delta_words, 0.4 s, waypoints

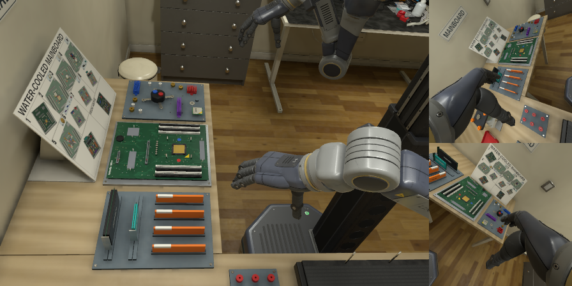R 202 528 964, 0 100 0, -100 0 -8, 96, tips 15 -12 123, 21 106 124, 4 106 125, -13 107 122, -28 104 102. L 161 512 370, 0 100 0, 77 0 -64, 96, tips 15 12 123, 21 -106 124, 4 -106 125, -13 -107 122, -28 -104 102. Base. Camera 825, 8 72 69, 99 -10 0

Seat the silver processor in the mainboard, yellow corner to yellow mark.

R right 4 up 2 near 2 L right 4 B515493499
